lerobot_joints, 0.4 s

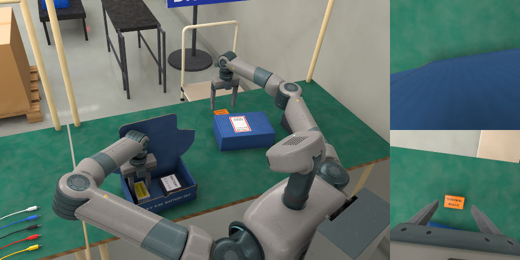R joints 99 35 -94 48 -85 95 -148, 774 -420 57, 0 0 -100, -33 -94 0, 103. L joints 114 39 -115 110 105 -75 51, 571 201 20, 0 0 -100, -24 -97 0, 49. Torso joints 513. Base. Camera -229 625 1077, 58 -50 -64, -63 -78 4
{"right_j1.pos": 99.0, "right_j2.pos": 35.2, "right_j3.pos": -94.4, "right_j4.pos": 47.7, "right_j5.pos": -85.2, "right_j6.pos": 95.4, "right_j7.pos": -148.2, "right_grip.pos": 80, "left_j1.pos": 114.2, "left_j2.pos": 38.6, "left_j3.pos": -115.5, "left_j4.pos": 109.6, "left_j5.pos": 104.5, "left_j6.pos": -74.9, "left_j7.pos": 50.9, "left_grip.pos": 38, "t1.pos": 513.3, "forward.pos": 0.0, "left.pos": 0.0, "turn_left.pos": 0.0}

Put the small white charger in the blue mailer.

{"right_j1.pos": 97.3, "right_j2.pos": 35.5, "right_j3.pos": -94.5, "right_j4.pos": 48.5, "right_j5.pos": -85.5, "right_j6.pos": 93.6, "right_j7.pos": -147.8, "right_grip.pos": 72, "left_j1.pos": 114.2, "left_j2.pos": 38.5, "left_j3.pos": -115.5, "left_j4.pos": 109.5, "left_j5.pos": 104.6, "left_j6.pos": -74.9, "left_j7.pos": 50.9, "left_grip.pos": 50, "t1.pos": 513.3, "forward.pos": 0.0, "left.pos": 0.0, "turn_left.pos": 0.0}
